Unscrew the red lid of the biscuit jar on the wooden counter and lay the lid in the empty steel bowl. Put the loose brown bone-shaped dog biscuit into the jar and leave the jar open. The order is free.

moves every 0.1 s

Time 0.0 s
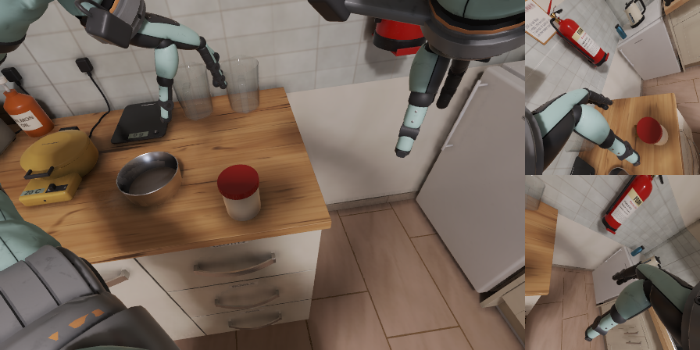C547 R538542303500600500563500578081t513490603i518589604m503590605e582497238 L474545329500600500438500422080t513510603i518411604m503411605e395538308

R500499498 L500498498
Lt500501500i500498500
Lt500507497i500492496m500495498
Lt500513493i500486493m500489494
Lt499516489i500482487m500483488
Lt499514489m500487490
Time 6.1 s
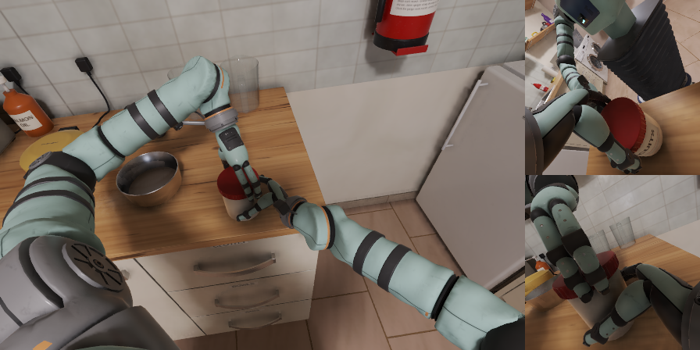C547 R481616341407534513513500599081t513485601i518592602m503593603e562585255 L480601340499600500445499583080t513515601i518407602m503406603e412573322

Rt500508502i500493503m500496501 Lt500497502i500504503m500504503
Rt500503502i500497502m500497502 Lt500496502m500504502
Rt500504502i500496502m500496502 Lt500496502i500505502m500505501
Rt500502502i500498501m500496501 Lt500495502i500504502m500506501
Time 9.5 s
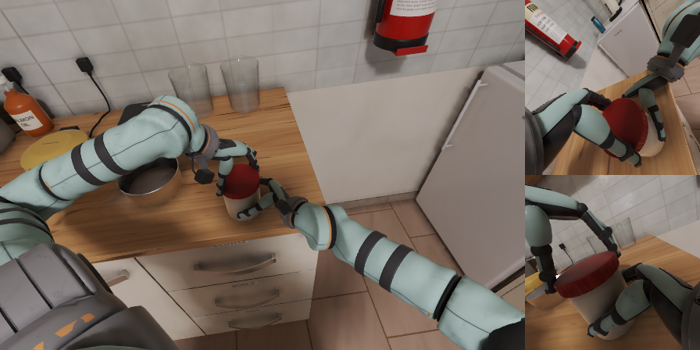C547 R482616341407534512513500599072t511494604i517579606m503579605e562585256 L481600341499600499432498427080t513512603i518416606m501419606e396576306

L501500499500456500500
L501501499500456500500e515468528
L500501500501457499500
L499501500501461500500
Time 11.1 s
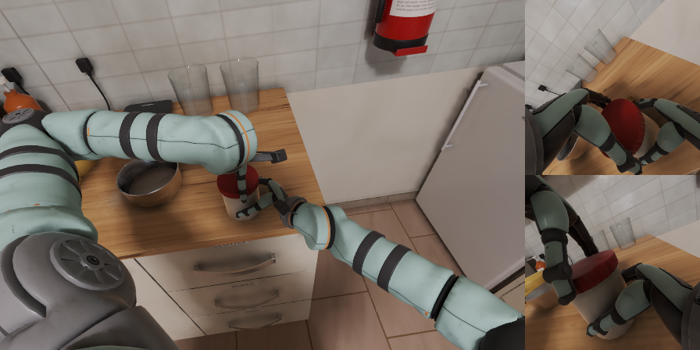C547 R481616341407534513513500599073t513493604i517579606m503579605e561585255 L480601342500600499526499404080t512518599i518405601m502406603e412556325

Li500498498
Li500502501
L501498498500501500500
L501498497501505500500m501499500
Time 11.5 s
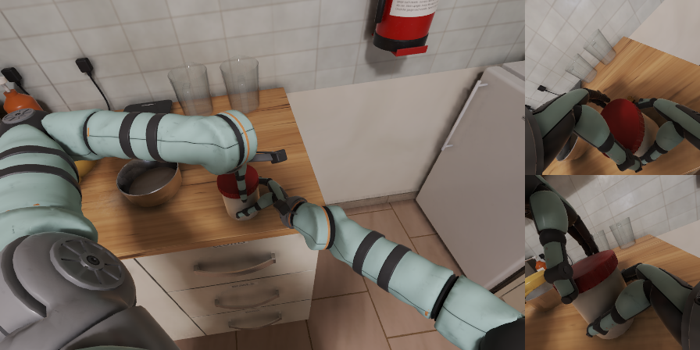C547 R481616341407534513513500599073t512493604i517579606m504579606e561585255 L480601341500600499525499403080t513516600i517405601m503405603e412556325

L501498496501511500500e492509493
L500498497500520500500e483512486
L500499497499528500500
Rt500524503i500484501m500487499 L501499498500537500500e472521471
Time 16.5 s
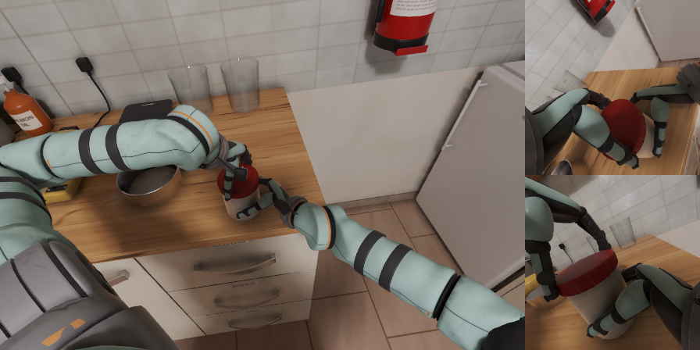C547 R481616341407534512513500599073t512493604i518579606m504579606e562585256 L481600341500600498474498403080t510512602i518417605m503418605e398562313

L499498500501460500500t505486503m500507500
L498498500501466501500
L499499500500474501500
L500498499500481501500
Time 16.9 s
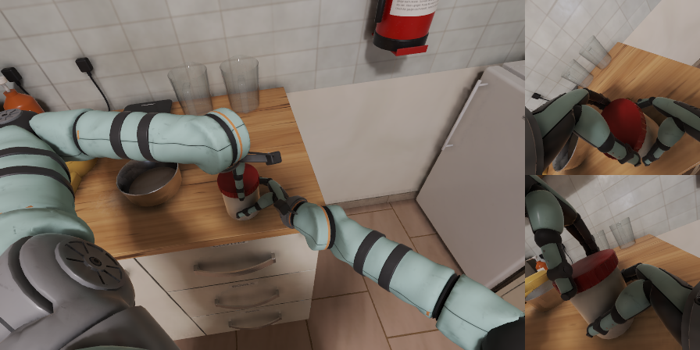C547 R481616341407534513513500599073t512493604i518579606m504579606e562585256 L480600341501600499521499402080t514511603i517417605m503418605e409555323

L500497499501490501500t501487503i499510502
L500495499
L500491499500502500500t499488502
L501489498500505500500
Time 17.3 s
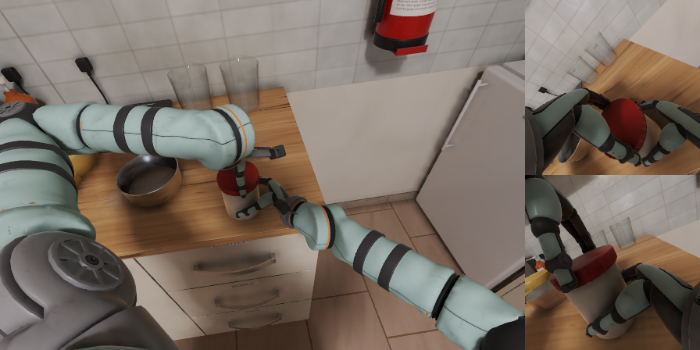C547 R481616341407534513513500599073t513493604i518579606m504579606e562585255 L480598341501600499524499403080t514511603i517416605m503418605e411553325

L500492498
L500496499500502500500
hold
Lt497489502i500511502m502508500
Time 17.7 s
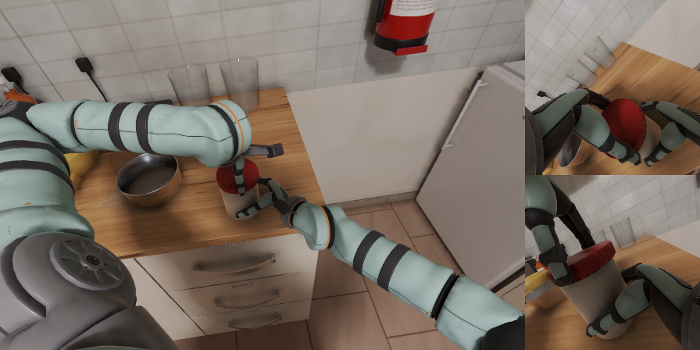C547 R481616341407534513513500599073t513493604i518579606m504579606e562585255 L480597342501600499521499402080t514511603i517416605m503418605e410551324

hold
hold
Rt500511502i499491501m500493500 L496492499500502500500e495498496
Rt500499500i500499500m500499500 L490487501500504500500
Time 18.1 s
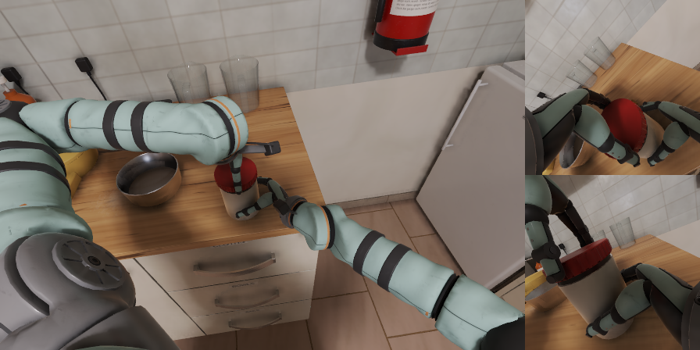C547 R481616341407534513513500599074t513492604i518579606m504579606e561585255 L478595342501600499519499402080t512511603i518416606m504418605e409551323

Ri500501500m500501500 L483487504500505500500
Rt500499499i500502500m500502500 L479488506500506500500e476469474
Rt500500499i500502500m500502500 L479490506500508501500e475491474
Rt500498498i500502500m500503500 L478492506500507501500e476527478
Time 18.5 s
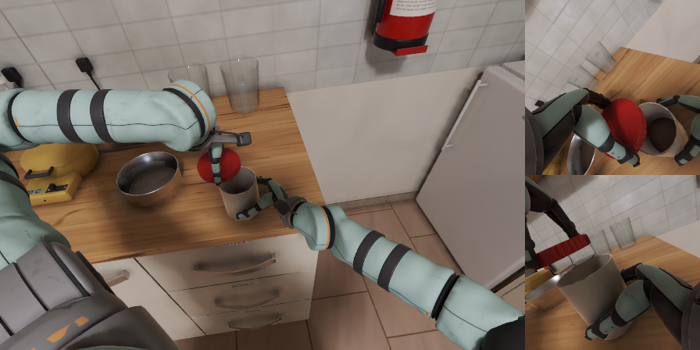C547 R481616341407534513513500599079t513490603i518582606m504581606e562585256 L470591345500600499508499400080t512511603i518416606m504418605e399542314

Rt500492496i500512496m500513498 L475494508501506500500e476547477
Rt499487494i500515493m500518494 L469496510501507500500
Rt498490495i500513493 L464498510500509501500
Rt498496497 L462500510500509501500
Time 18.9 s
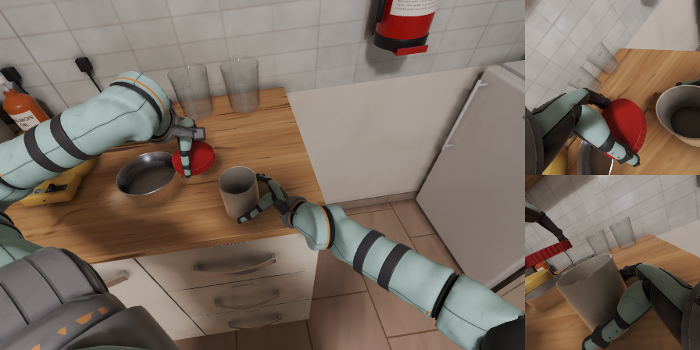C547 R481616341407534513513500599081t512478597i518597600m504598601e562584255 L456590350501600499496499400080t512511603i518416606m504418605e389564301

R502497497t501501500 L462501511501508501500t500489502
R510494496i500502499m500501499 L463502511501508501500e500539474
R520490495 L464503511500507501500
R531484493 L465505510
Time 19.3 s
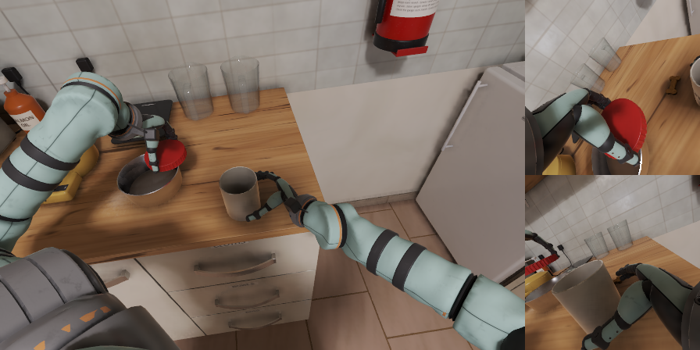C547 R488614341407534513513500599081t513480598i518599598m504600600e567584255 L439592356500600499485499401080t513511603i518416606m504418605e388581289

R541479492 L466506510
R546475491 L470507509e505519490
R548472490 L475509507
R545472490 L480511506
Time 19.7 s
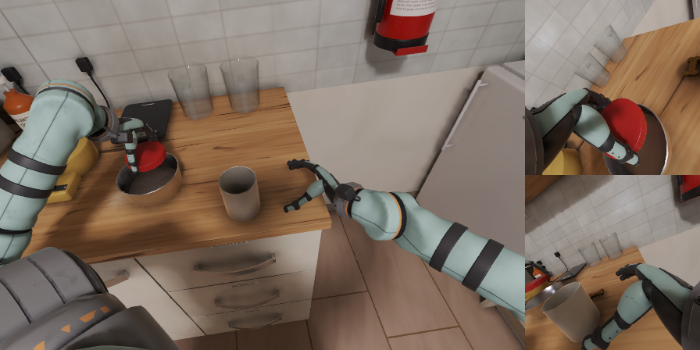C547 R508604338407535513514500599081t513480598i518599598m504600599e584579250 L426596360500600499485499401080t513511603i518416606m504418605e389588283

R542474491 L483511505
R537478492 L487512503
R532480493 L492512501
R525484495 L497507500
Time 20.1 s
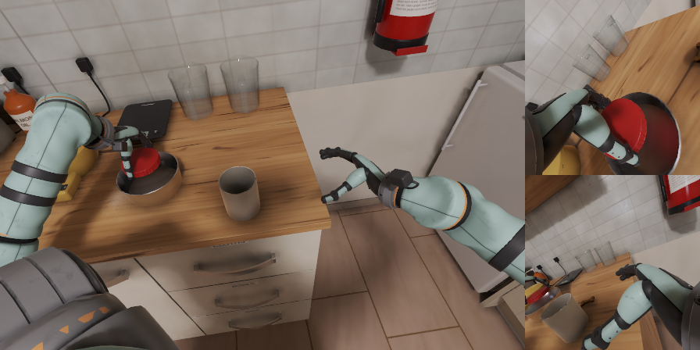C547 R524595335407535513514500599081t513480598i518599598m504600599e595577242 L421602362500600499485499401080t513511603i518416606m504418605e391592281

R519489496
R512493497
R504496498 L500498498t500490502
hold
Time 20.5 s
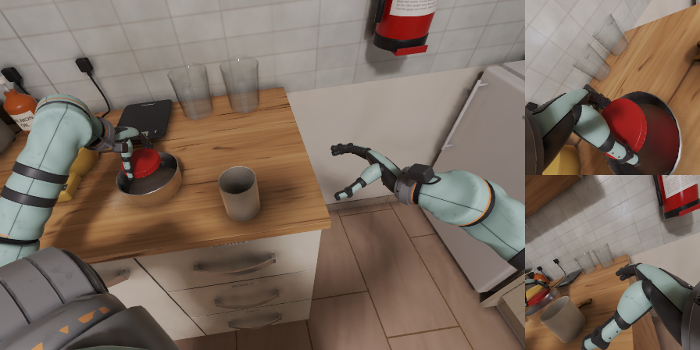C547 R528593335407534513513500599081t513480598i518599598m504600599e598577240 L421602362499600499485499401080t513511603i518416606m504418605e391593281

hold
hold
hold
L501506498
L501516498
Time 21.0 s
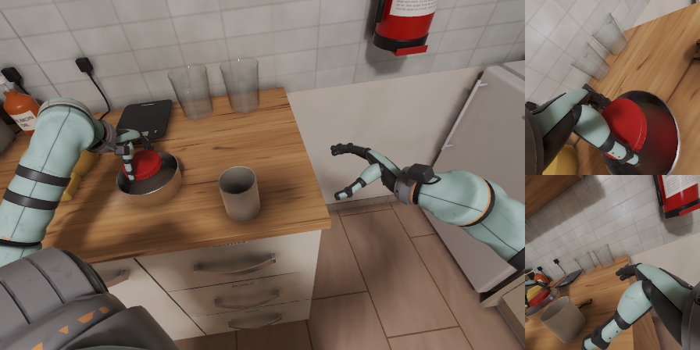C547 R528593335407534513513500599081t513480598i518599598m504600599e598577240 L421605362500600499485499401080t513511603i518416606m504418605e392594280

L500522498e512519492
L500525498e514521491
L500524498e512517492
L500520498e510513493
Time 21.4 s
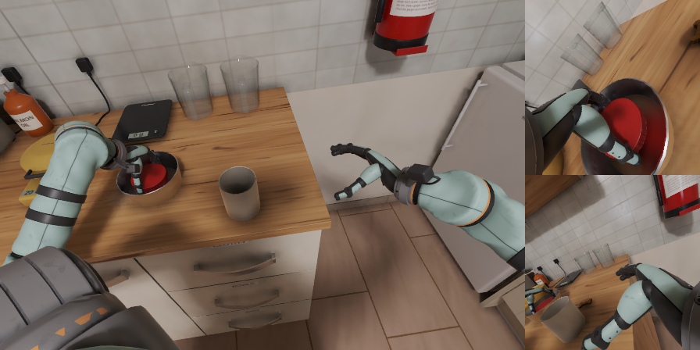C547 R528593335407534513513500599081t513480598i518599598m504600599e598577240 L421616362500600499485499401080t513511603i518416606m504418605e397602276

L500514498
L500509498t499493502i499509502m500506501
L500504499t500498501i500503501m500502501
Lt500500501i500499500m500499500
